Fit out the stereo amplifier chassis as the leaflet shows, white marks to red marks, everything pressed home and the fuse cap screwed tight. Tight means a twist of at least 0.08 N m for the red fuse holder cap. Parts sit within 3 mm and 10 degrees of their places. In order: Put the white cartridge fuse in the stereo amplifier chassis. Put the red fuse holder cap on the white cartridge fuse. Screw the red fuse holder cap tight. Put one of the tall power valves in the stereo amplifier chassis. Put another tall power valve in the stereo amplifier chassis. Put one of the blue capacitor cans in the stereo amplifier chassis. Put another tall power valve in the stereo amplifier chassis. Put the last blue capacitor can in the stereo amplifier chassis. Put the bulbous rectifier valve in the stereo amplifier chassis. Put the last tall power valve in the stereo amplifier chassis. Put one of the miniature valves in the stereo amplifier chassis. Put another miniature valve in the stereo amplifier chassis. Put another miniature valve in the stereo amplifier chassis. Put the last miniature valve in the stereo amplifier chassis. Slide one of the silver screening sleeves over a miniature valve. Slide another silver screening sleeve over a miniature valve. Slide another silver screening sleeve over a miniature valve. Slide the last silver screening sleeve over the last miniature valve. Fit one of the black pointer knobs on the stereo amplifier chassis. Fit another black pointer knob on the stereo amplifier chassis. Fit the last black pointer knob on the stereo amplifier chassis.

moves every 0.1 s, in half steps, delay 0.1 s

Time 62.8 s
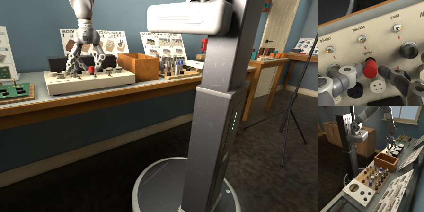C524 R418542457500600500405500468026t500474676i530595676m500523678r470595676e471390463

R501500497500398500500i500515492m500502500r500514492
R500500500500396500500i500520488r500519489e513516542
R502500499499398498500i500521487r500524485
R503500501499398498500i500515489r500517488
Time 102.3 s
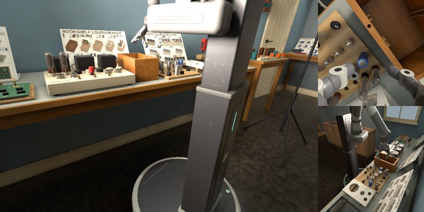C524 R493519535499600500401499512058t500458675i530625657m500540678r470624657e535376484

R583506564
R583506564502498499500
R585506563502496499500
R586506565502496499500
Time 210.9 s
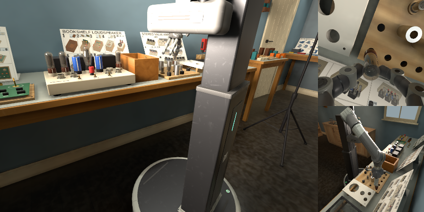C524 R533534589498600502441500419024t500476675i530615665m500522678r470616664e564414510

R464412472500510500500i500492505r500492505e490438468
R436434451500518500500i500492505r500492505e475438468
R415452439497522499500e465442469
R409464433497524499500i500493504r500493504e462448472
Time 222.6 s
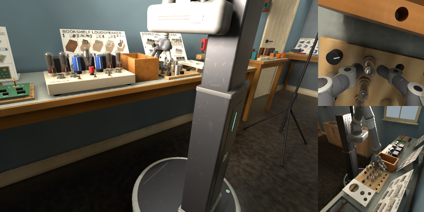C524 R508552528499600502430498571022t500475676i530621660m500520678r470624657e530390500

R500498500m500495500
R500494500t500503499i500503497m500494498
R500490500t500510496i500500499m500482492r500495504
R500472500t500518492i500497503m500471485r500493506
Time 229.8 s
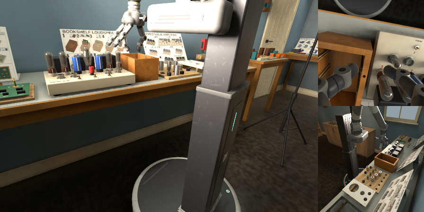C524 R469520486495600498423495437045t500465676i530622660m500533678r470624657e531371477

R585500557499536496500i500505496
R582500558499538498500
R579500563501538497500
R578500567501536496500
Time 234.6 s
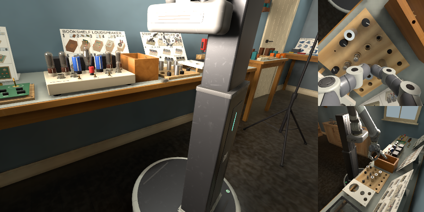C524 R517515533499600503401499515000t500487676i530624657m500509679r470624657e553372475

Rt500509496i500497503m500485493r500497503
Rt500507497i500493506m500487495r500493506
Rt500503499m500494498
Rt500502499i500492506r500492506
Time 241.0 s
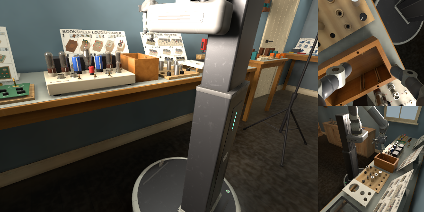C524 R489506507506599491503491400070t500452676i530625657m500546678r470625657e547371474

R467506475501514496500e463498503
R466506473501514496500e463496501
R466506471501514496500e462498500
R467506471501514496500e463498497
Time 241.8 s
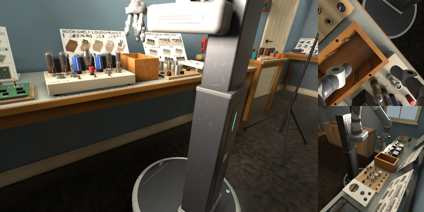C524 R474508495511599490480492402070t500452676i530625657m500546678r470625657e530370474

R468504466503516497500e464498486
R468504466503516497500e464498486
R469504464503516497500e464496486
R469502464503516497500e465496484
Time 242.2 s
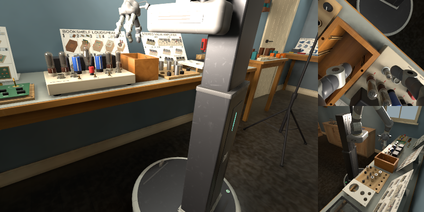C524 R467509487513599491468495405070t500452676i530625657m500546678r470625657e522369471

R471502463505516496500e467496481
R471502463505516496500e468498479
R473500462505516496500e469498476
R473500460506516498500e471496476
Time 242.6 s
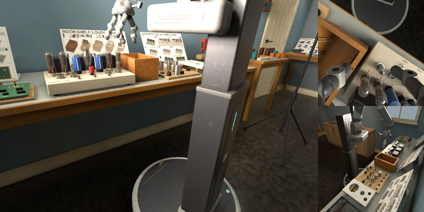C524 R462510480515599492457499410070t500452676i530625657m500546678r470625657e514368467

R472500459504518499500e471496476
R475500460504518499500e472496473
R475500460506516498500e474496473
R476498459506516500500e476496472
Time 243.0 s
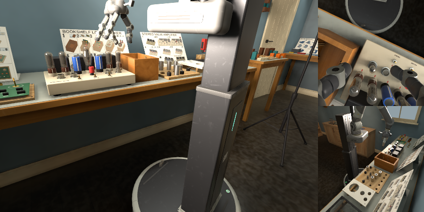C524 R455510470516599494444504417070t500452676i530625657m500546678r470625657e508367461

R476498459506518500500e480496471
R478498457506518500500e480498471
R478498457504516501500e482498470
R480498458504516501500e484496469
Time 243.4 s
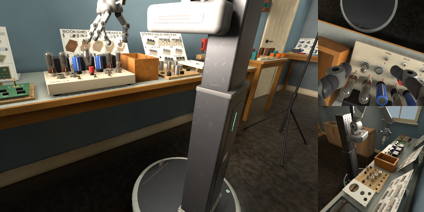C524 R450510461516599497434509426070t500452676i530625657m500546678r470625657e503367455

R482496457504516501500e486496469
R482496456505516503500e488496468
R482496456505516503500e490496470
R484496457505516503500e492498469
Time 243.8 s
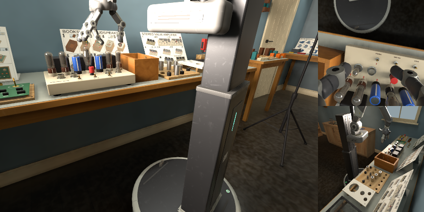C524 R446509451515599499425511435070t500452676i530625657m500546678r470625657e500366448

R484496457505516503500e494498468
R486496456505516503500e495498470
R488494456503516503500e495496472
R488494457503516503500e497496472
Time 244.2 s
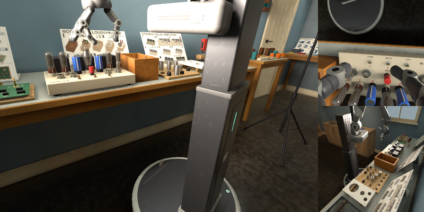C524 R442508442513599501417512446070t500452676i530625657m500546678r470625657e498365441

R490494457503514503500e500498473
R490494457503514503500e500498473
R491494459503514503500e502498474
R493494458501514504500e502498474
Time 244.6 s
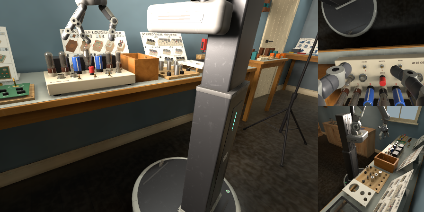C524 R440507432511599503411511456070t500452676i530625657m500546678r470625657e498365435

R495494458501514504500e505496475
R495494459501514504500e503496478
R495494459501514504500e504498480
R496494461501512504500e506498479
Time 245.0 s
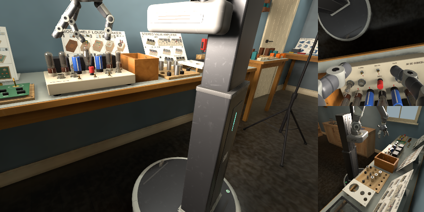C524 R439506423509600503406510467070t500452676i530625657m500546678r470625657e499364429

R497494463499512504500e506498479
R497494463499512504500e507498481
R499494465501512504500e507498483
R500494466501512502500e508498485
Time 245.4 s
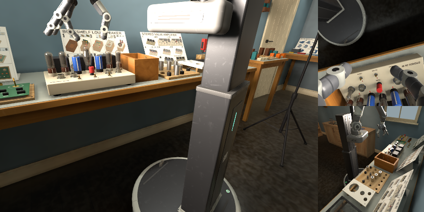C524 R438504414506600503403507476070t500452676i530625657m500546678r470625657e500363425

R500494468499510503500e508498485
R500494468499510503500e508498485
R501494470499510503500e508498487
R501494470499508503500e507498489
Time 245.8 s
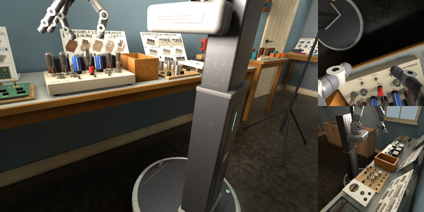C524 R438503407505600502401505485070t500452676i530625657m500546678r470625657e502363421

R502494472499508503500e507498489
R502496474499508503500e507498489
R503496476499508503500
R502496479499508503500
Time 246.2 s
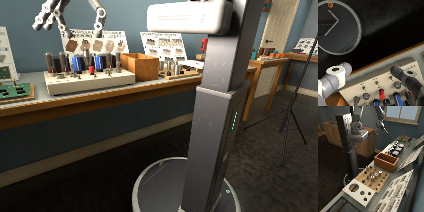C524 R438502401503600501400503491070t500452676i530625657m500546678r470625657e503363419

R502496480499506503500
R502496480499506503500
R503496482
R503496484500504500500e505498490
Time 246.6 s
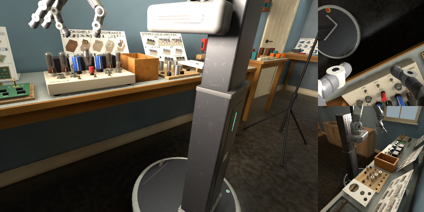C524 R438501396501600501400501497070t500452676i530625657m500546678r470625657e504362418

R502496487500504500500e505498488
R503498489499504503500
R501498491499504503500
R502498493
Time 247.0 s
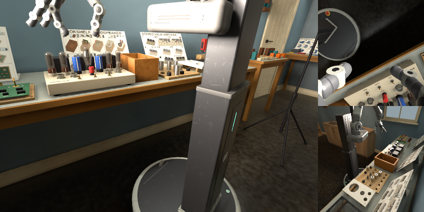C524 R439501393500600500400500500070t500452676i530625657m500546678r470625657e505362416

R501498496500502500500
R501500496
hold
hold
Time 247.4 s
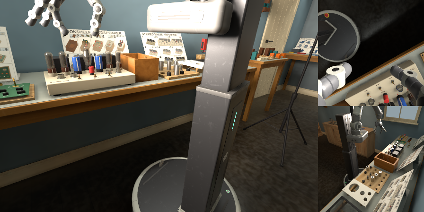C524 R439500392500600500400500502070t500452676i530625657m500546678r470625657e506362416

R499500504t500501500m500499500
R495500529500506500500t500509500m500491500
R489500558500512500500t500512500m500488500
R482498588500516500500t500503500m500498500
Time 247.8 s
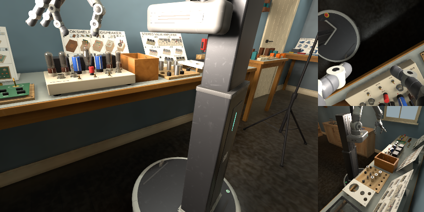C524 R439500394500600500400500503067t500454676i530625657m500544678r470625657e506362417

R478498608500520500500t500507498i500498502m500491498r500498502
R479500618500522500500t500504500i500499500m500496500r500501500
R482502619500522500500t500507499i500499501m500489498r500498502
R488502619500522500500t500514497i500496503m500480495r500494505
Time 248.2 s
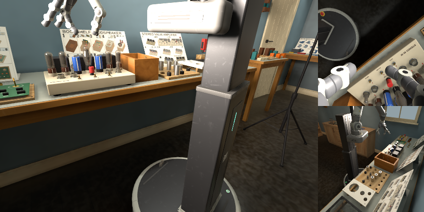C524 R435500413500600500401500516052t500461676i530625657m500536678r470624657e505362422

R498500618500522500500t500503500i500502498m500496500r500499500
R507500620502522499500t500498501i500503497m500505502r500505496
R515502619502522499500m500511503r500505496
R525502616502524499500r500505496
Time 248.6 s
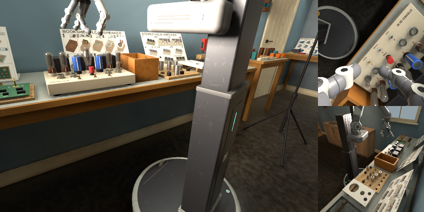C524 R433500443500600499406501534034t500469675i530623659m500526677r470619662e502363428

R535502615502524499500r500504496
R544504612503522501500r500503497e500502521
R552504609501522502500
R556502604500522500500r500504496
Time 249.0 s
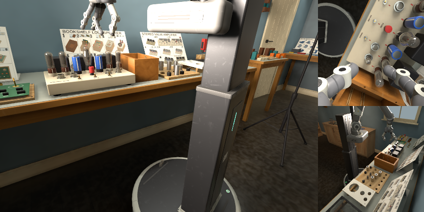C524 R440501468500600500414500550044t500465676i530624657m500532678r470622659e502363434

R564502601502522499500
R571504597502522499500
R577504591502522499500
R583504587502522499500
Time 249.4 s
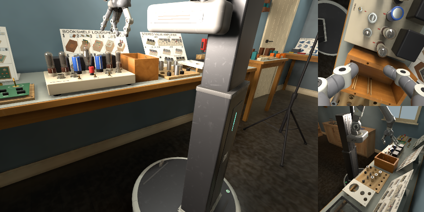C524 R454502491500600499423500564044t500465676i530625657m500533678r470622660e503363441

R588504583502522499500
R592504576502522499500
R598504569499524498500
R602504562499524498500
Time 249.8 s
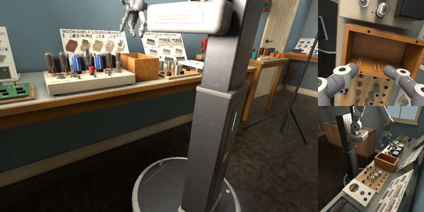C524 R472503509500600500435500576044t500465676i530625657m500533678r470622660e505364447

R604504557502522499500
R608506549502522499500
R612508542502522499500e510506526
R614508535501522497500
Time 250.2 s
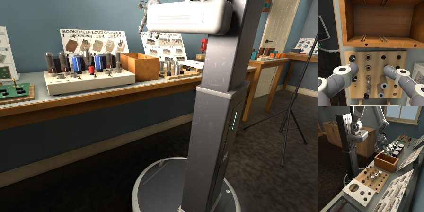C524 R495504522500600499450500587044t500465676i530625657m500533678r470622660e508365454

R616508528499522498500
R618508521500522500500
R619510512502522499500
R619512504501522497500
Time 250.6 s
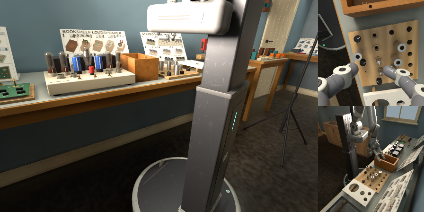C524 R521506529499600499465501594044t500465676i530625657m500533678r470622660e512366461

R618512496499522498500
R619514491500522500500
R620516487502522499500
R615516480501522497500
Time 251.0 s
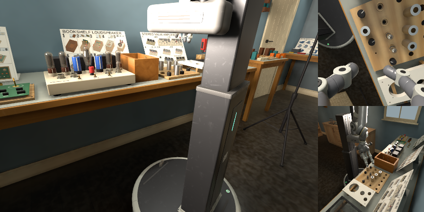C524 R548509529499600499482501598044t500465676i530625657m500533678r470622660e519368468

R614518474499522498500
R614522470499522498500
R613526466500522500500
R609530461502520499500
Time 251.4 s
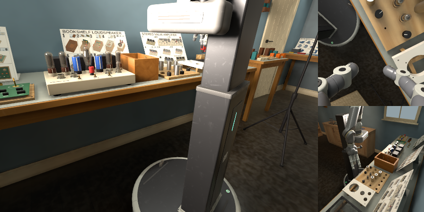C524 R573513524500600499498501600044t500465676i530625657m500533678r470622660e528371476

R604536456501520497500e552526538
R599544454499520498500
R594554451499518498500
R586564447501518497500
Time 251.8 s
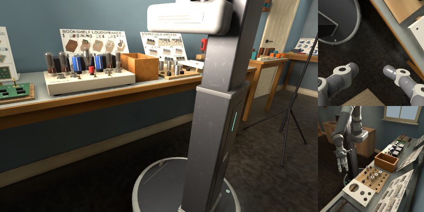C524 R596521515500600499514501599044t500465676i530625657m500533678r470622660e541377484

R577572446502516499500
R571578446502516499500
R563578448501514497500
R548562459501510497500
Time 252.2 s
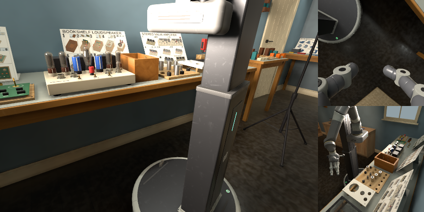C524 R614537503499600499527501596044t500465676i530625657m500533678r470622660e560387491

R533544471502508499500
R516522484
hold
R498498501499500498500
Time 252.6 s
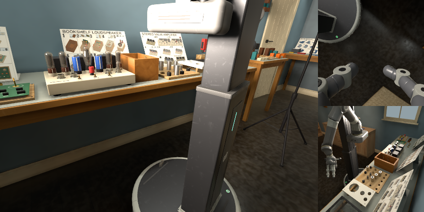C524 R623548496499600500533500595044t500465676i530625657m500533678r470622660e572394492

hold
R500500500
hold
R500504500e497506505
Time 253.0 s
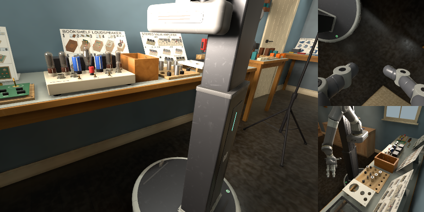C524 R622547496500600500533500595044t500465676i530625657m500533678r470622660e572393492

R500510500e497512505
R500516500e498516501
R500520500e499522498
R499526498e498528501
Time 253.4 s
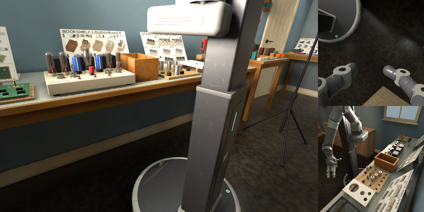C524 R622550497500600500533500595044t500465676i530625657m500533678r470622660e571396493

R500534500e500534500
R500540500e502540499
R500546500e503544501
R500550500e505548503
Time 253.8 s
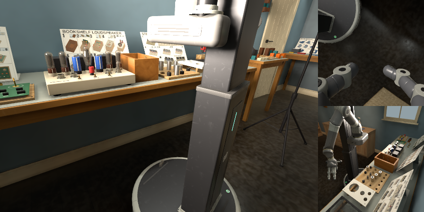C524 R622557496500600500533500595044t500465676i530625657m500533678r470622660e571403493

R500546500e504544501
R500540500e502540499
R497536499e499538498
R498540501e500540500
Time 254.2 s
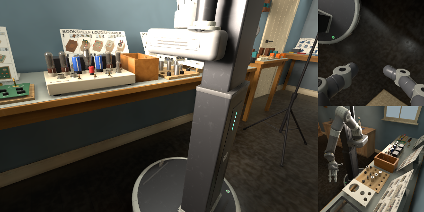C524 R623567496500600500533500595044t500465676i530625657m500533678r470622660e572413493

R500540500e500540500
R500540500e500540500
R500540500e500540500
R500538500e500540500
